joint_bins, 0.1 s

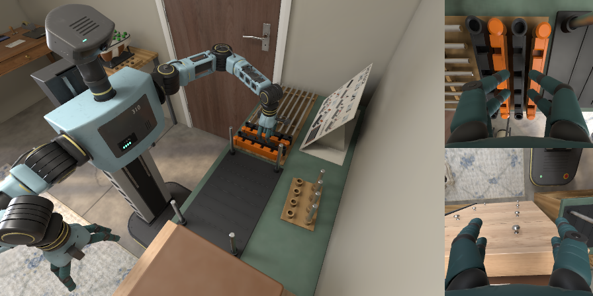R joints 135 96 -109 135 -74 111 133, 302 -340 255, 0 0 -100, 0 100 0, 112, tips 19 -66 131, 19 66 131, -19 66 131, -19 -66 131. L joints 76 79 -84 103 86 -83 117, 436 401 93, 0 0 -100, 5 -100 0, 29, tips 19 23 131, 19 -22 131, -19 -22 131, -19 22 131. Torso joints 619. Base. Camera 707 -274 835, -41 52 -75, 83 55 -7

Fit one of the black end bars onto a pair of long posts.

128 128 128 128 128 128 128 255 128 128 128 128 128 128 128 128 128 128 128 128 125 127 127 127 127 131 128 64 128 128 128 128 128 128 128 128 128 128 128 128 128 128 128 128
